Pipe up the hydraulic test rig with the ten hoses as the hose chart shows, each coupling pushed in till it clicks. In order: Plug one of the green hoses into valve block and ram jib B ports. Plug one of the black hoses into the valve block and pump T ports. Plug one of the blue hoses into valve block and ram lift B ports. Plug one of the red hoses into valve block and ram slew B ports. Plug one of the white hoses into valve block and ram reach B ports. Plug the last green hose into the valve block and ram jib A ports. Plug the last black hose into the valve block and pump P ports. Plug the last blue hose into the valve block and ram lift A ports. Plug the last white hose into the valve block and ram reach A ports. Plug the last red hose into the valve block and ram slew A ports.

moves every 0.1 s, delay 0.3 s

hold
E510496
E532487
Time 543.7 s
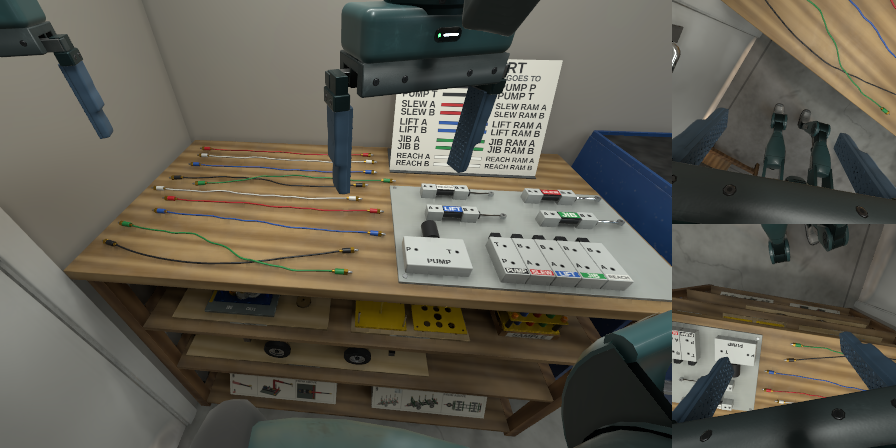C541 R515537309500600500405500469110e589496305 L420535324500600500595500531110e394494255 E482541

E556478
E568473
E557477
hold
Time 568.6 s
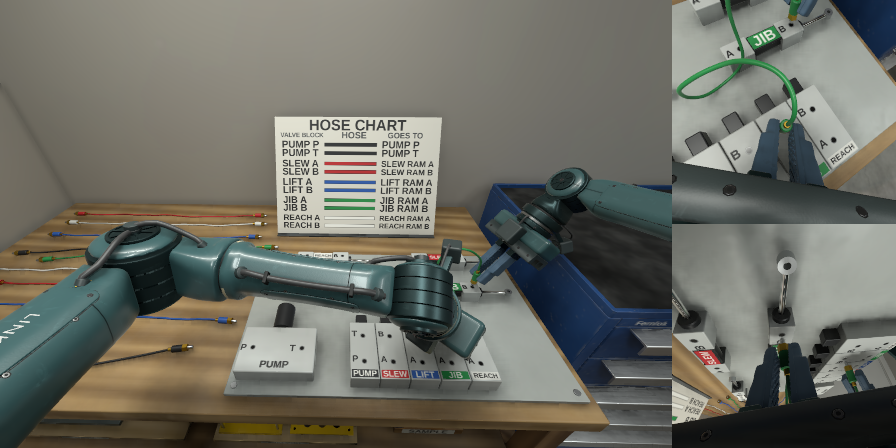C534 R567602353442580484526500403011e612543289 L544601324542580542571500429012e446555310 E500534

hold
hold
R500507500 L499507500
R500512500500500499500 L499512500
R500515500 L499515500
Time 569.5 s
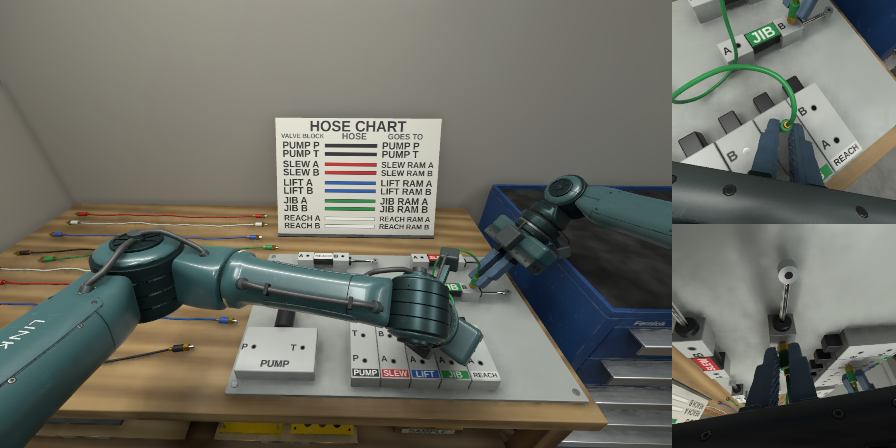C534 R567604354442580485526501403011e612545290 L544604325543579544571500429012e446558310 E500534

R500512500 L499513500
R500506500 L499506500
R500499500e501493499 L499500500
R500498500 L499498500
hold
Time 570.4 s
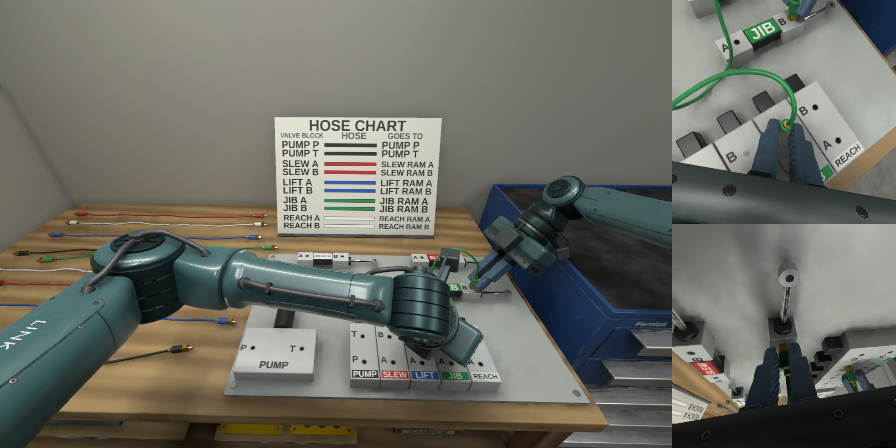C534 R567605353443580484526500403011e612544289 L544605324542580542571500429012e446558309 E500534

R500500500
hold
R501500500 L500499499
R506491501 L495489495
R512481503 L490476490
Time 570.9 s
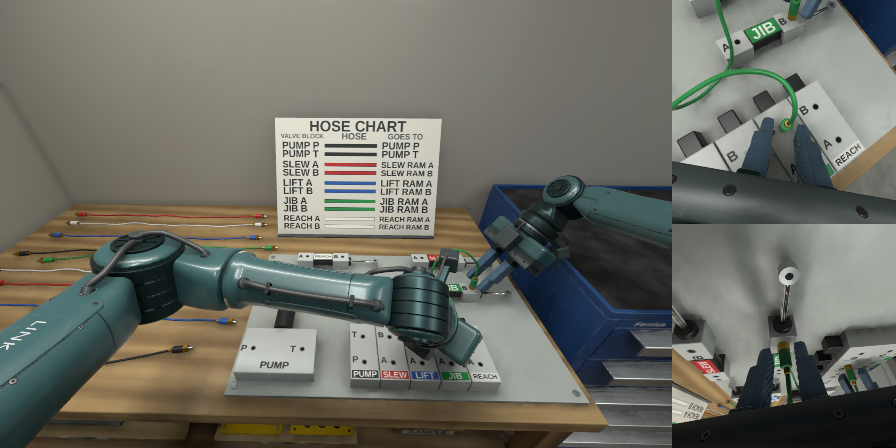C534 R567605353442580485526500403022e612544290 L544605324542580542571500429023e446558309 E500534

R517471504 L486463487
R518464505500500500528 L484457487500500501528e487474504
R513460503500501497500e500480499 L477459497500503505500
R505462499500501494500 L471466508500507510500
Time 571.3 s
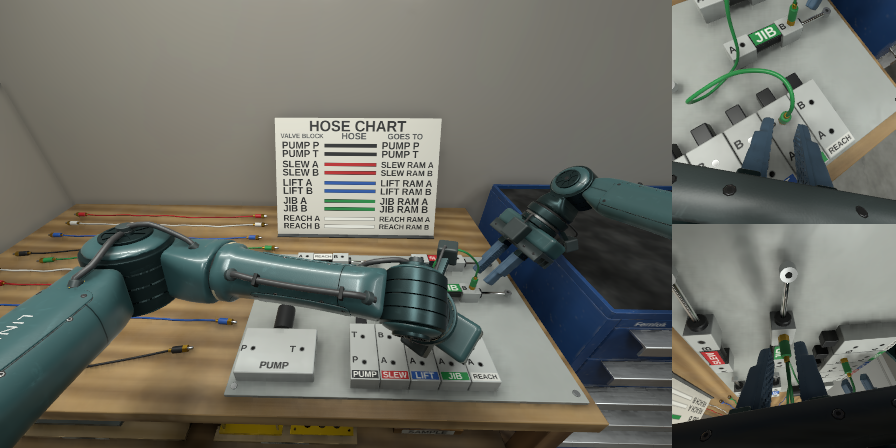C534 R570599354443580484526500403022e612543289 L541597321542580542571500429023e444555310 E500534

R498469496500502490500 L466475516500510514500
R493480493500503487500 L465483520500511516500
R490484492500503485500 L465486522500511516500
R489486492500503485500 L464487521500510515500
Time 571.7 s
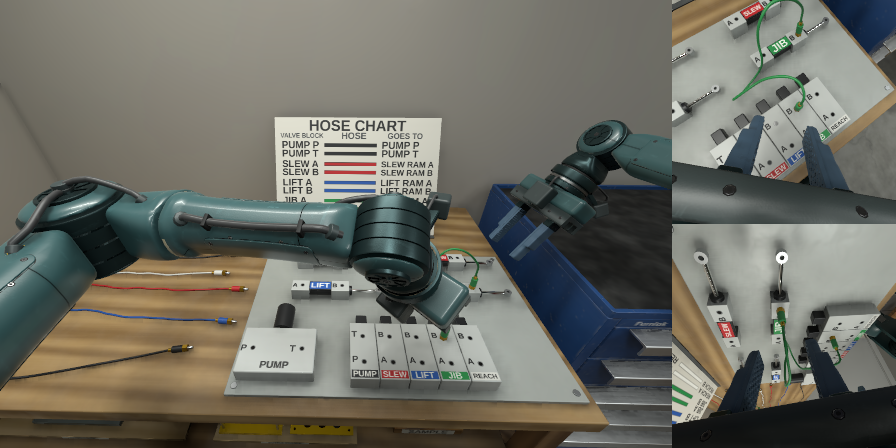C534 R575582355448584486524499403049e613535288 L530581322537584540565507424046e437543311 E500534

R489487492500503485500 L464489521500510515500
R489488491500503485500 L465490522500511516500
R489489491500503485500e492481501 L466490522500511516500
R489489491500504485500 L465490523500511516500
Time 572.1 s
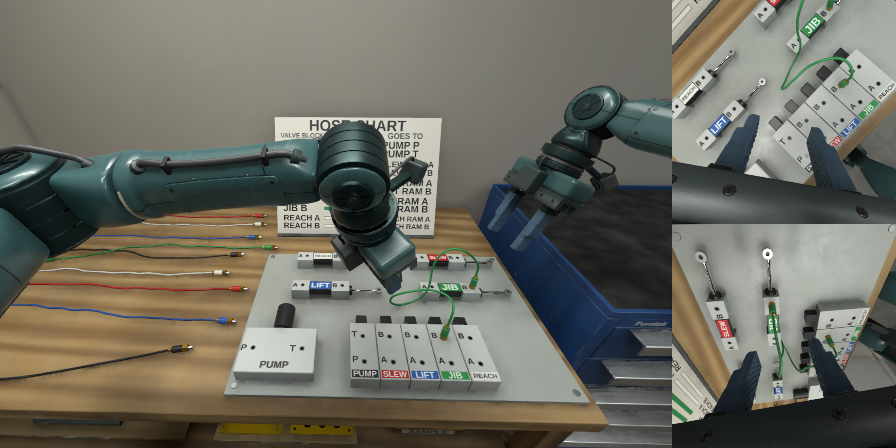C534 R570575351470595489518494402050e613526286 L512574332520592534546522414051e427534309 E500534

R488489491500504485500 L465490523500511516500
R488489491500503485500 L465490523500510516500
R489490491500503485500 L465491523501510515500
R489490491500503486500 L467492522501510515500
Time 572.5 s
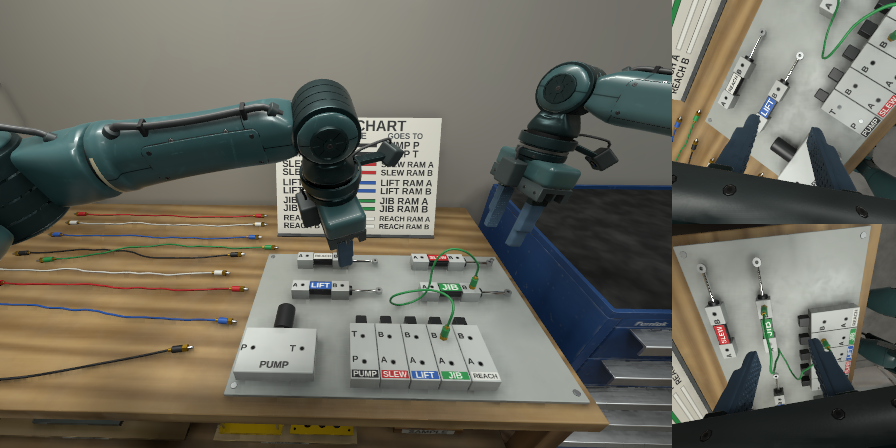C534 R566570346492599491510491401050e609518287 L497569342503595532524530408051e423529307 E500534

R490492493500502489500 L473492518500509512500
R494494495500502492500 L481494513500506509500e498491497
R497497497499501495500 L490497507501503505500
R499499499 L497499502
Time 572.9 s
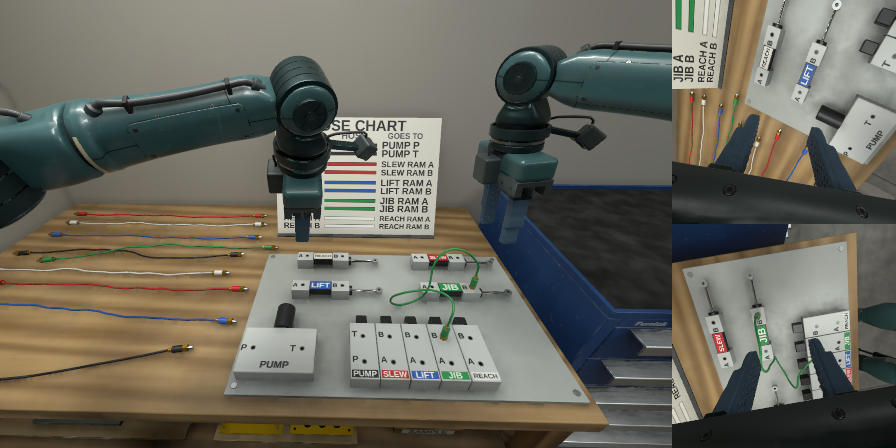C534 R561565343513599491504491400050e602512290 L483566351488594533504533406051e420525306 E500534

hold
hold
hold
hold
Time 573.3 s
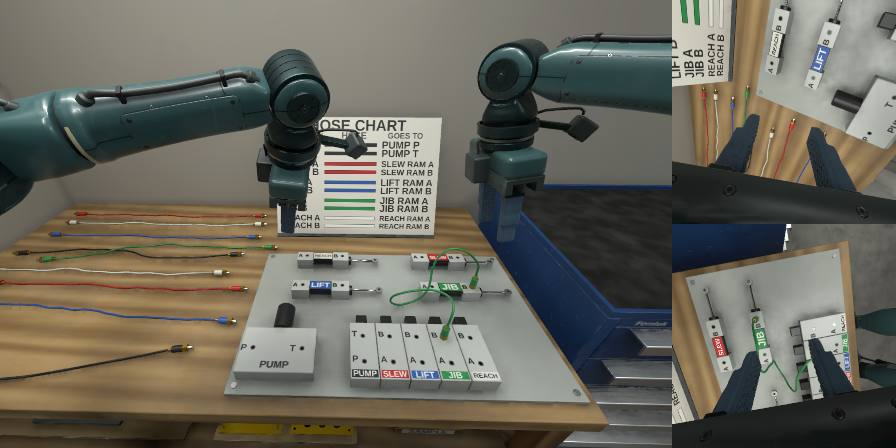C534 R560565342517598491503490401050e600511291 L480565352485593534500534406051e420523305 E500534

hold
L501500500
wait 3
B500501502
B500505507
B500510514
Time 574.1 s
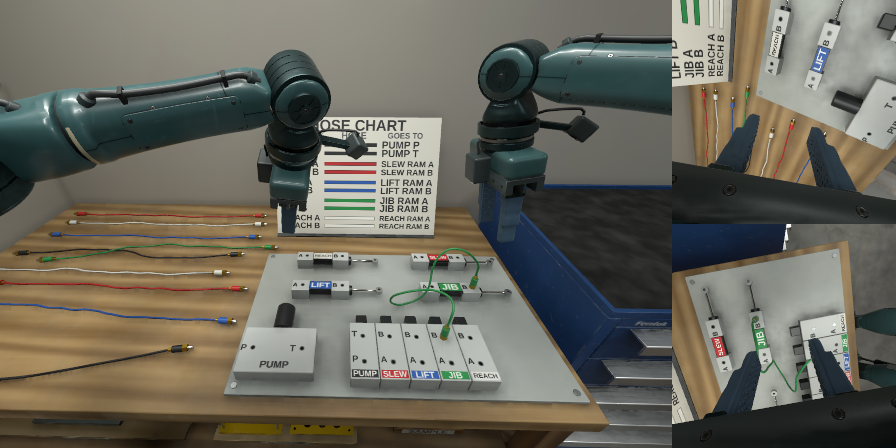C534 R560565342517598491503490401050e600511291 L480565352485593534500534406051e420523305 E500534

B501516521
B501521528
L499501500 B501525534
B500528540
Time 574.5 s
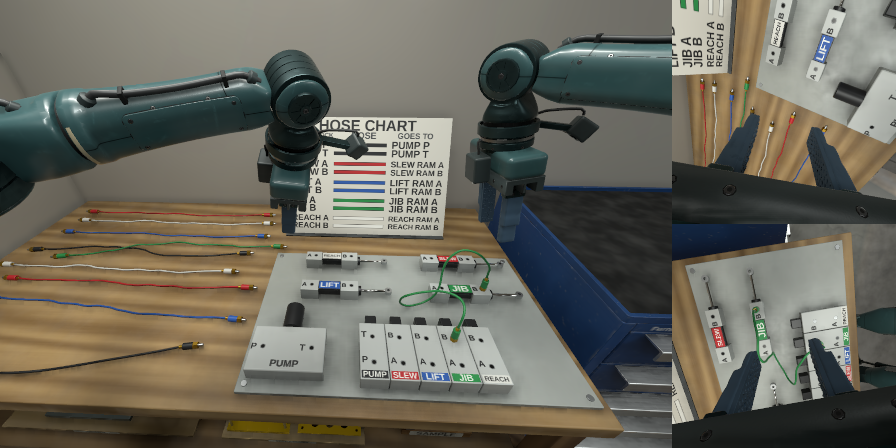C534 R560565342517598491503490401050e600511291 L480565352485593534500534406051e420523305 E500534

B500531544
B500533548
B501535550
B501536551
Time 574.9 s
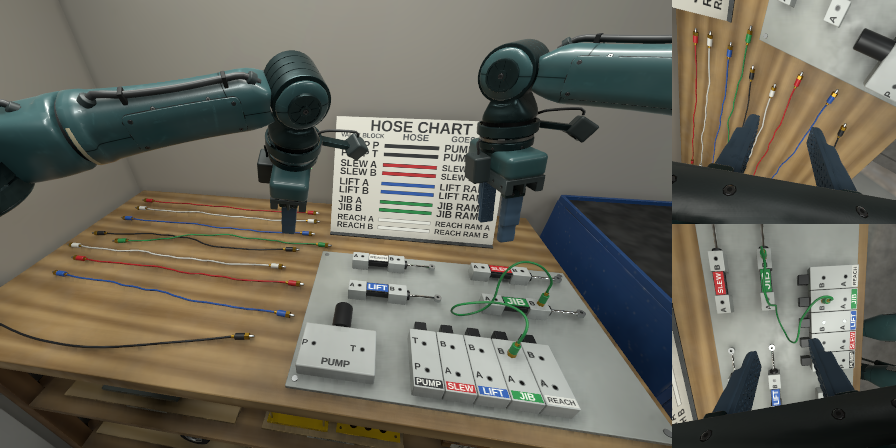C534 R560565342517598491503490401050e600511291 L480565352485593534500534406051e420523305 E500534

B500536551
B500535550
B500534548
B500532545
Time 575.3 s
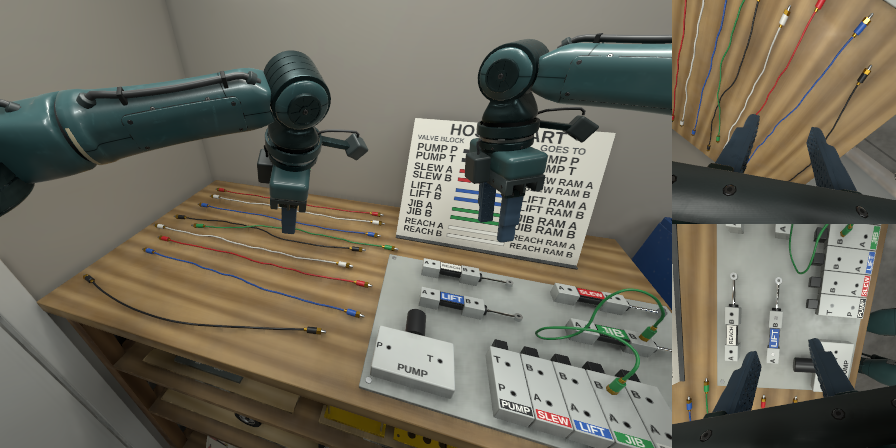C534 R560565342517598490503490401050e604511288 L480565352485593534500534406051e424523306 E500534

B500529541
B501526536
B501522531
B501517524
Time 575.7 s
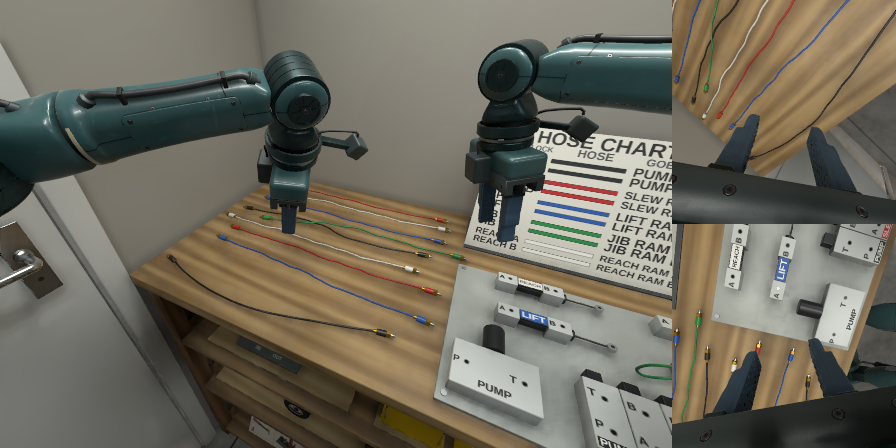C534 R560565342517598490503490401050e603511289 L481565352485593534500534406051e423523306 E500534

B500512517
B500506510
hold
hold
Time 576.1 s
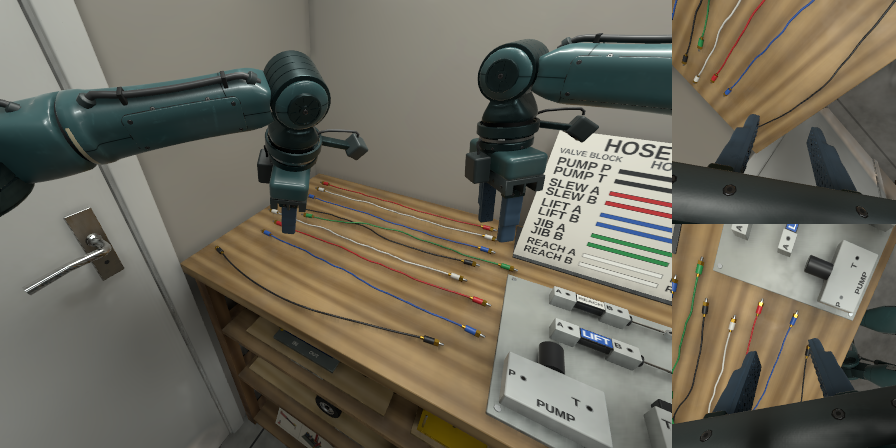C534 R560565342517598490503490401050e601511291 L481565352485593534500534406051e420523305 E500534

hold
hold
hold
hold
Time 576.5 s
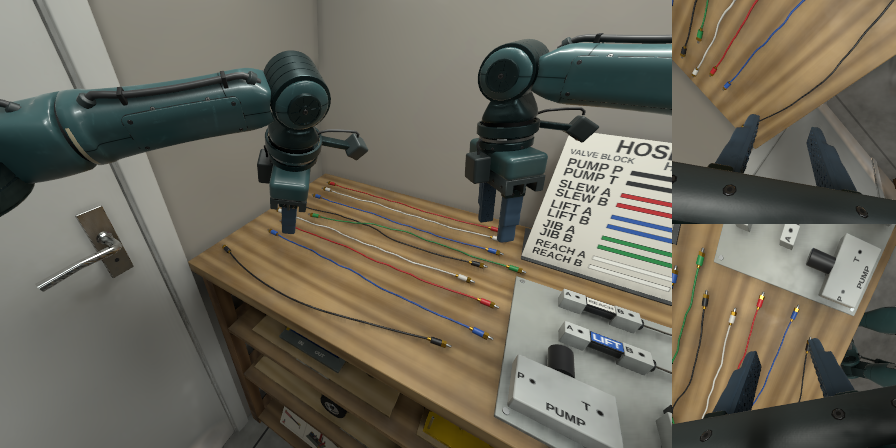C534 R560565342517598491503490401050e600511291 L480565352485593534500534406051e420523305 E500534

hold
R498504498500501497500 L492504506500503504500
R495508495500502493500 L484508513500506508500
R492512493500502489500 L476511518500508511500
R492514491500503487500 L471513522500509514500
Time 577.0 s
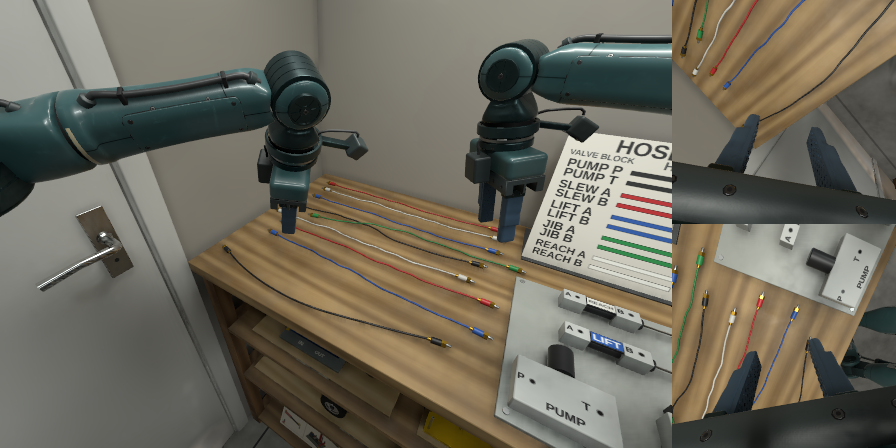C534 R560565342517598491503490401050e600511291 L480565352485593534500534406051e420523305 E500534

R491515490500504486500 L470514524500510515500
R491515491500504486500 L471515524501511515500
R491516491500503486500 L471515523501511514500
R490517490500503487500e475499512 L470515523501510515500
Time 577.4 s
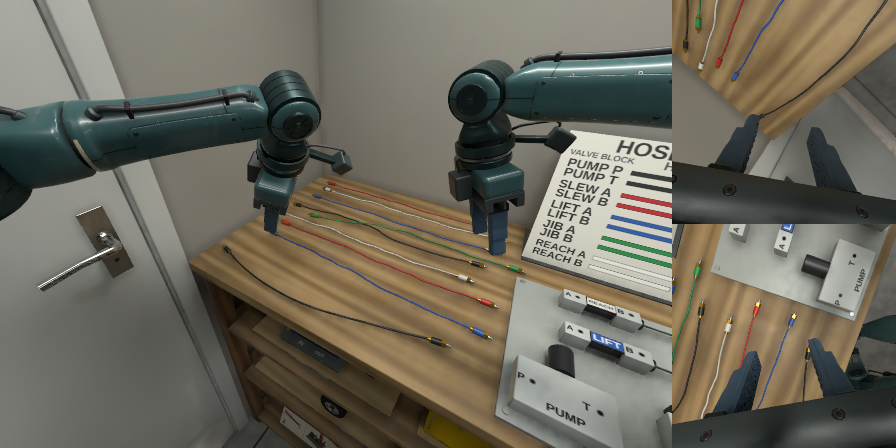C534 R557570338533594490497490401050e593510295 L469570361472589536481532407051e419525305 E500534

R490517490500503487500 L471516524501510515500
R491518490500503486500 L471517524500511515500
R491519490500504486500 L471518524500511515500e498505500
R490520490500504487500 L471518524501510514500
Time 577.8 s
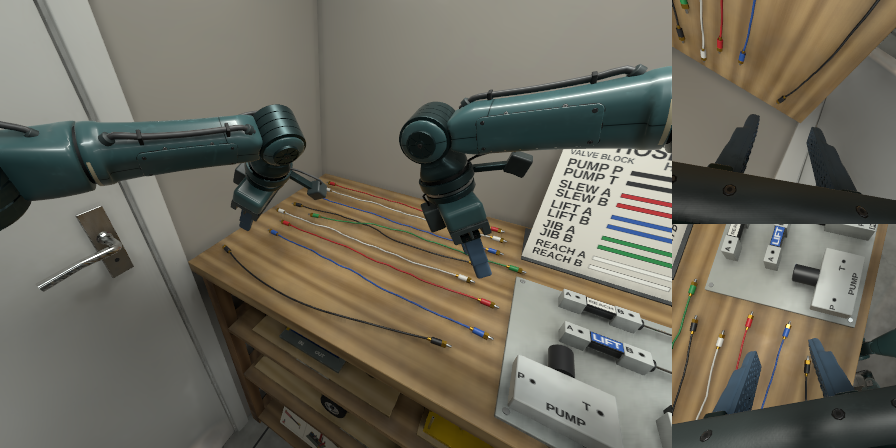C534 R553577334552585488490492401050e582510300 L456577371459581543460526412051e417528305 E500534

R490522490500503487500 L471520524501510514500
R490525490500503487500 L471524524500510514500
R491530491500503487500 L473529523501510514500
R492533492500503489500e469525510 L476532522501510513500
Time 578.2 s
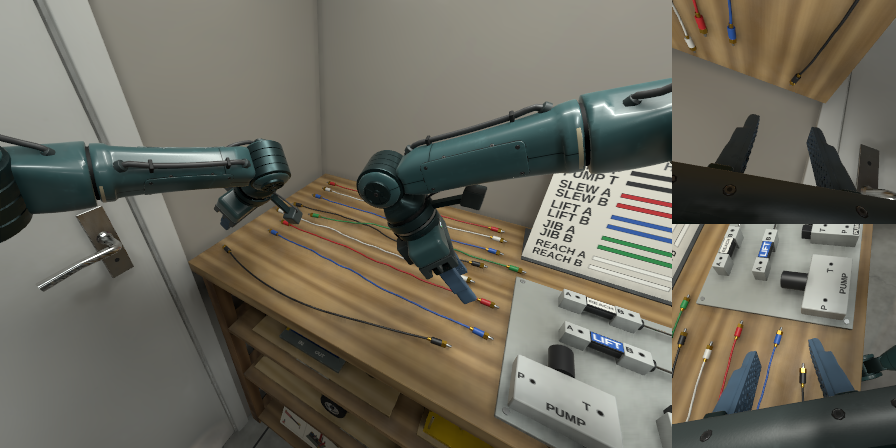C534 R549586330568572485483496402050e570515306 L443585382449570550442515420051e416531306 E500534

R495529494500502493500 L483530515500507510500
R497521497500501497500 L491524507501504505500
R499512499500500499500 L498514502
hold
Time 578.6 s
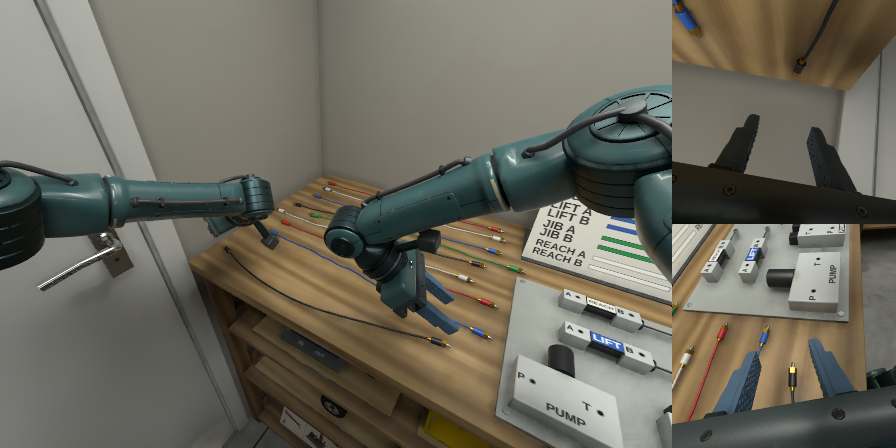C534 R546599326579559482478500402050e558525310 L432598392444559558429502430051e417539307 E500534

L501500500500500500500
hold
R500501501500500500475 L501502500500500500474
R501509503 L501510499
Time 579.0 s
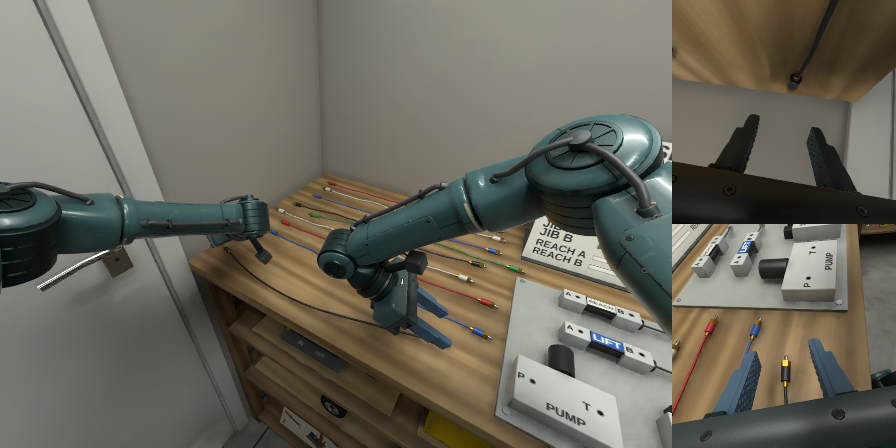C534 R545603326580557482478500402050e556528311 L430603393444557560427500431051e418542307 E500534

R502518505 L501519498
R501522504 L501523499e507509502
R500522502 L501522499e508508502
R500518501 L501517499e505509501
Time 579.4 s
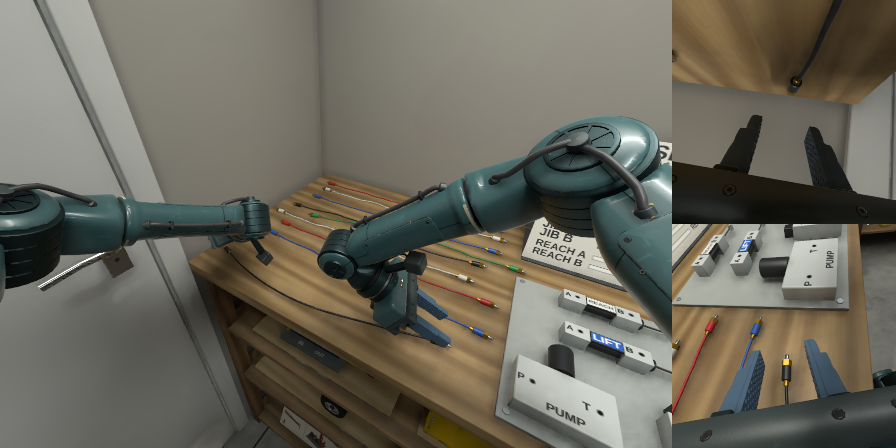C534 R545606327580557482478500402033e556531311 L431606393444557560427500431036e419544307 E500534

R501513501 L500512500e501509499
R501507500 L500507500e501506500
R500505500500500501500 L500504500499500500500
hold
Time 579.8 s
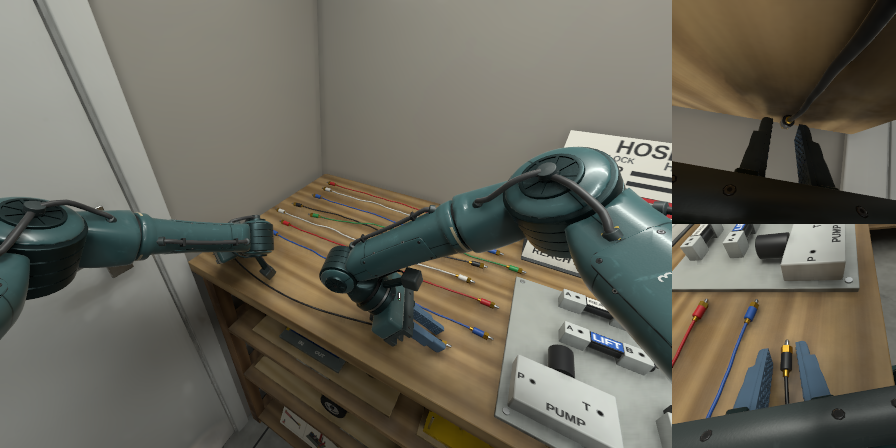C534 R546614328580557482478500402025e554536312 L431614392443557560427500431024e421548308 E500534

hold
R500503500 L500503500
R500501500500500501475 L500502500499500499476
L500501500
L499501499
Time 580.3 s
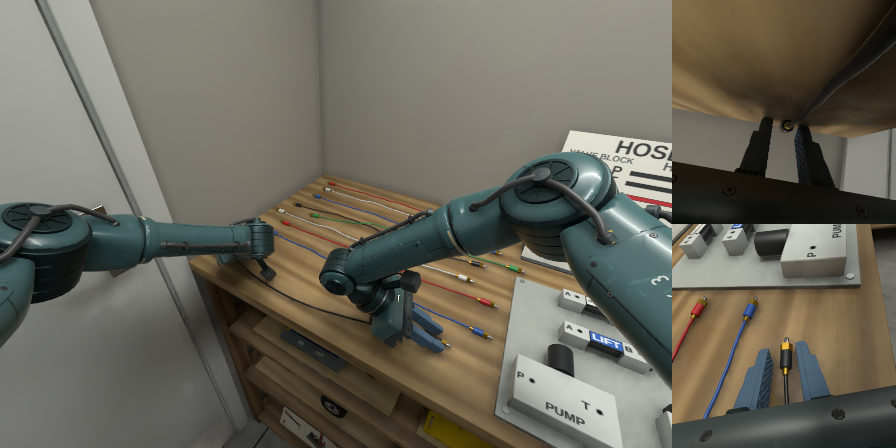C534 R546614328580557482478501402025e554536312 L431614393443557560427500431024e421548308 E500534

hold
hold
hold
R501499500 L500499499
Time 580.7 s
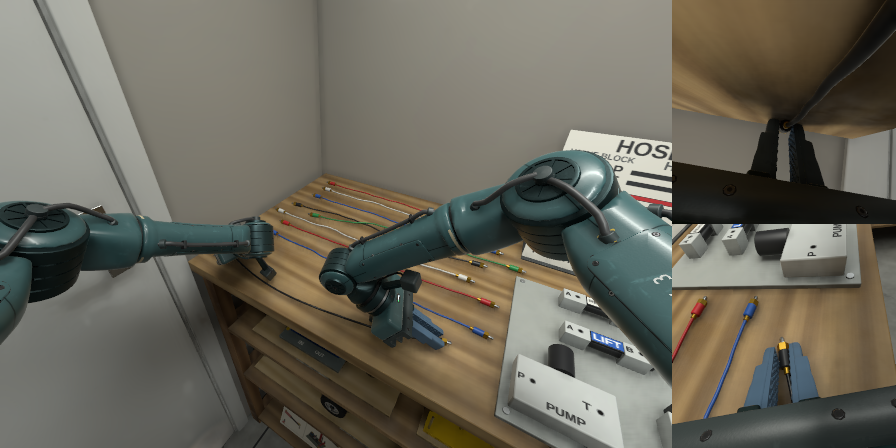C534 R545614328580557482478501402012e554536312 L431614393444557560427501431012e421548308 E500534

R499490501500500502500 L505490497499499499500
R497479504500500503500 L511479495499499498500
R498470506502501505500e509476497 L520469491499497495500
R500465507503501508500e517468494 L527465488498495491500
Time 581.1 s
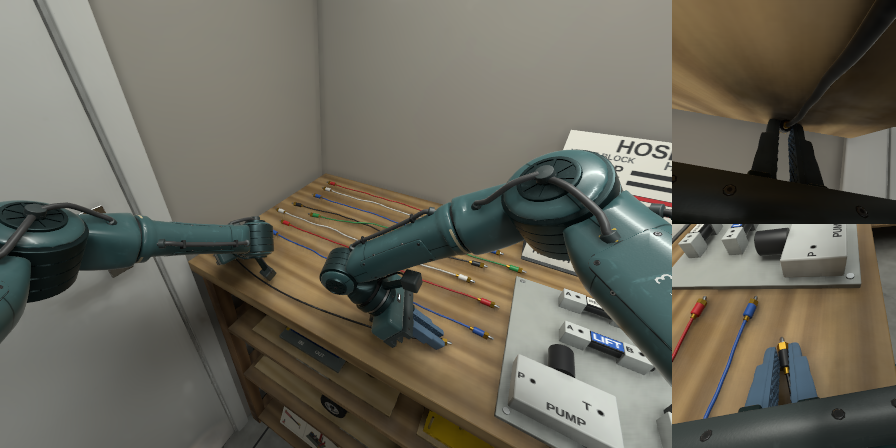C534 R545612328579558482478500402011e555535311 L432613392444558559428500431012e420546307 E500534

R503463508504501511500 L532465486497493488500
R506465508504502513500 L534468485497493487500
R508469507504502513500 L535470484496492487500
R509472507505501513500 L535471485496492486500
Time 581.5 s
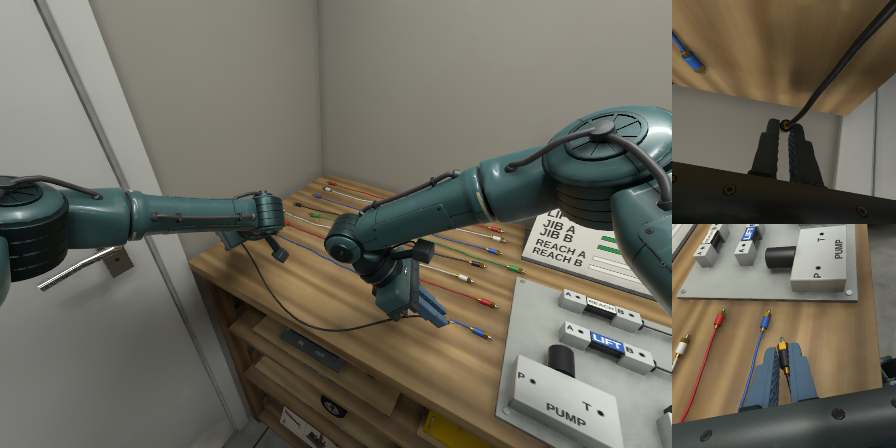C534 R545598331572568484477502403011e562522309 L443599387448566554433507426012e420538308 E500534

R509474506505501513500 L535473485497492485500e510486501
R509474506504502513500 L535475485497492485500e511487501
R510475506504502513500 L534475485496492485500e511489501
R510477506505502513500 L534477486496492485500
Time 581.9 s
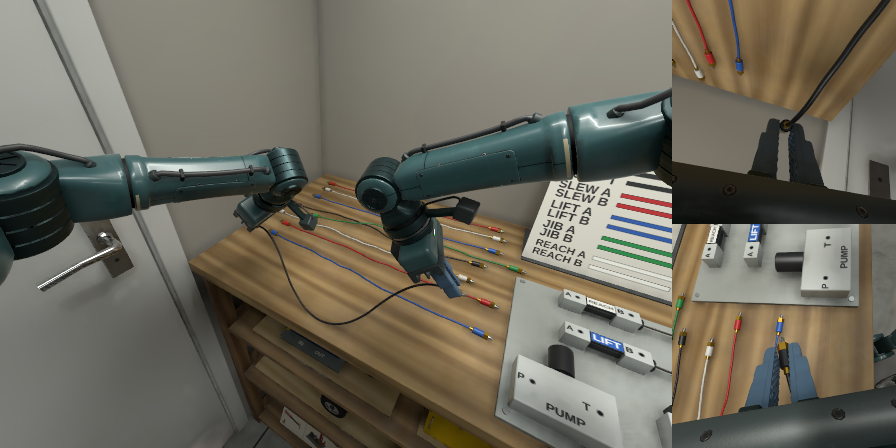C534 R549585334556582488474503403011e577513303 L458586380458579545445516418012e424532308 E500534

R510477506505502513500e528491481 L535477486496492486500
R510478506504501513500e527493481 L534478486496492486500
R511478505504501513500e527497481 L534478486497491485500
R511479505505501513500e526499482 L533478487497492486500
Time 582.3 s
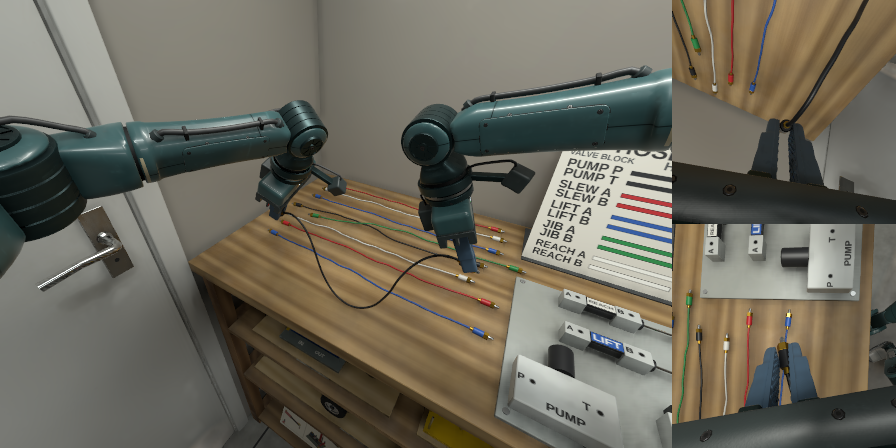C534 R553576336540591492471504404011e588510298 L471577374470588537458522412012e427529308 E500534

R509483504504501511500 L527483489497494489500
R506488503503501507500 L519488492498495492500
R502494502501501504500 L509495497499498495500
R500498501
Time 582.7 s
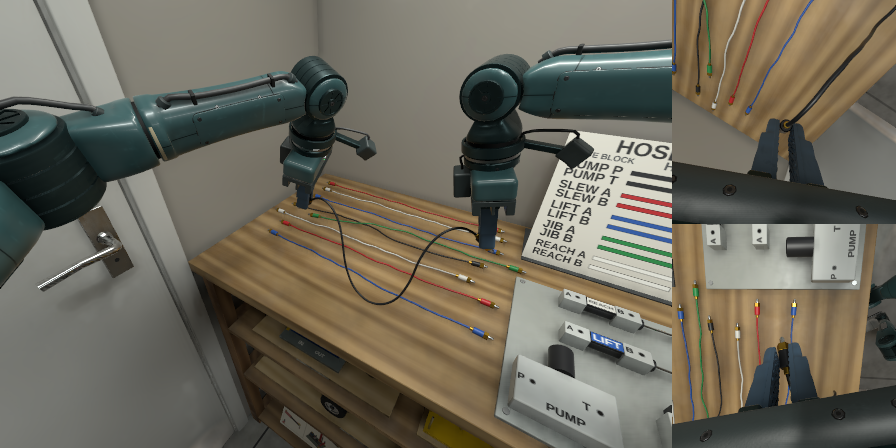C534 R557566338519598498469504405011e601508288 L487566368487595529475525406012e434525309 E500534

L500500500
hold
L500500500
hold
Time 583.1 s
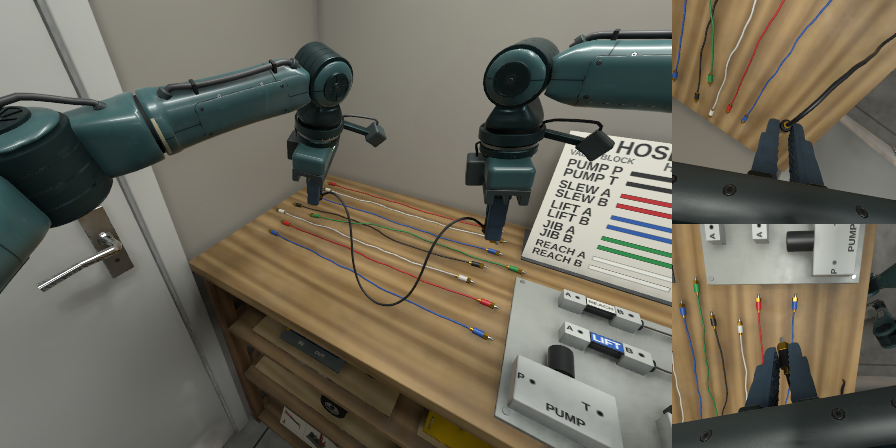C534 R558565339516599499468504405011e603509287 L490565367491596528478525406012e435525309 E500534

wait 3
B497499493
B490498479
B482497463
B475496449
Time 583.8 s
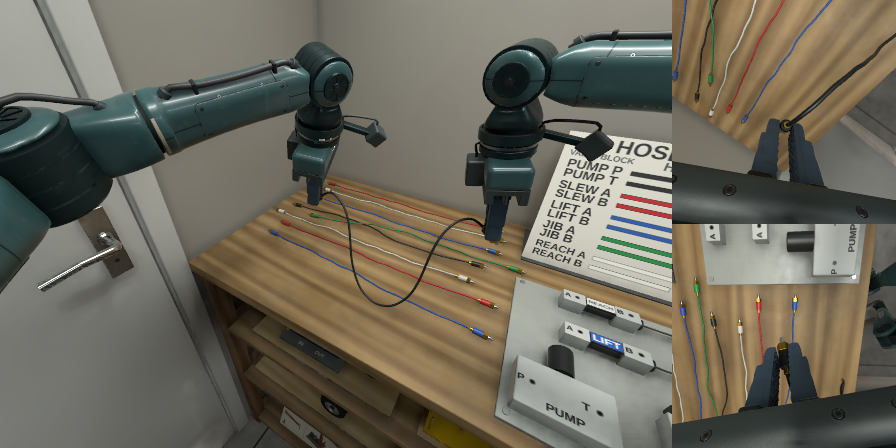C534 R558565339516599499468504405011e603509286 L490565367490596528478525406012e435525309 E500534

B470496439
B468496434
B468496435
B471496439
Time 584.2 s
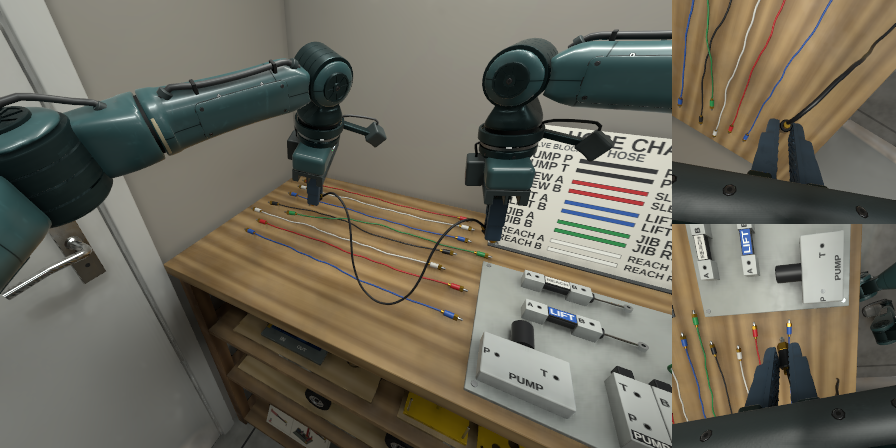C534 R558565339516599499468504405011e605509283 L490565367490596527478525406012e437525308 E500534

B476496449
B482497463
B490498479
hold
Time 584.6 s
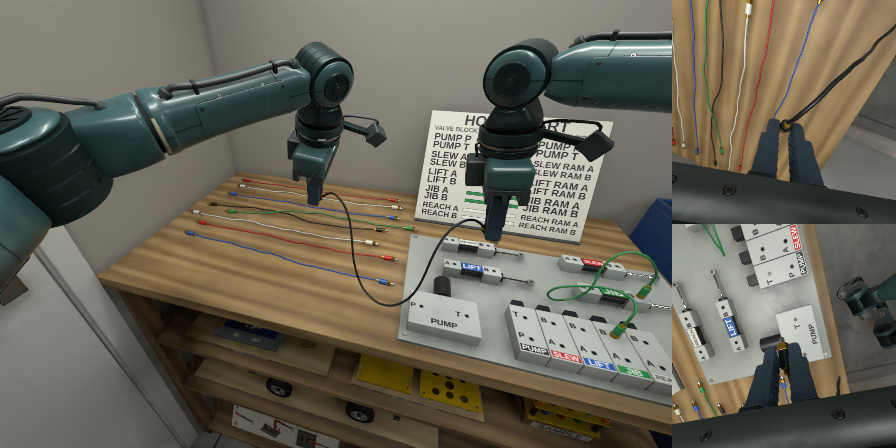C534 R558565339516599499468504405011e604509285 L490565367490596528478525406012e436525309 E500534

hold
hold
hold
hold
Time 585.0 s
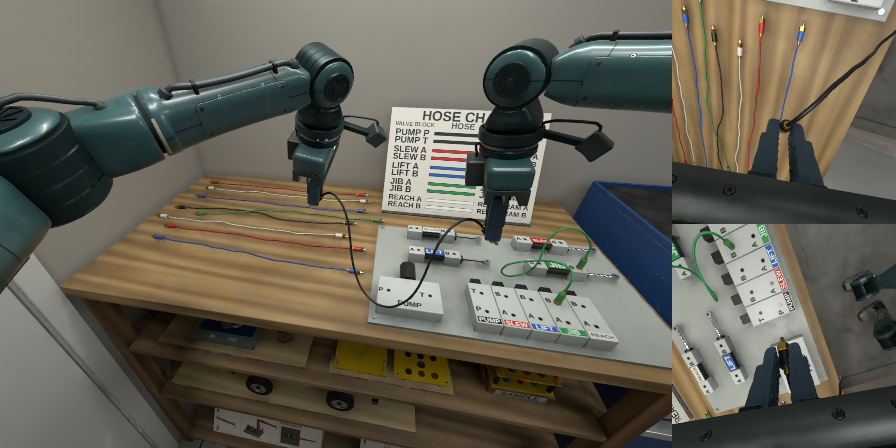C534 R558565339516599499468504405011e603509288 L490565367490596528478525406012e434525309 E500534

L500500500
hold
hold
hold
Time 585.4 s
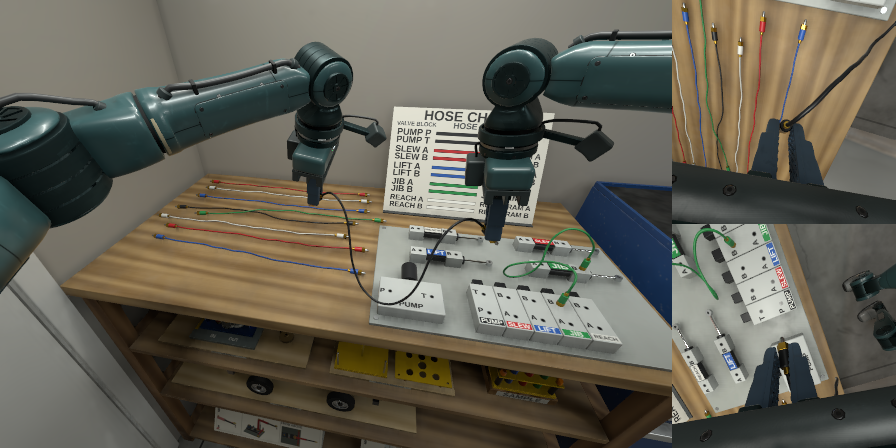C534 R558565339516599499468504405011e603509287 L490565367490596528478525406012e435525309 E500534

R503502501501500504500 L509502496499498496500
R506505503503501508500 L519504492498495491500
R509507505504502512500 L529507488497493488500
R510508505505502514500 L535508485496492485500
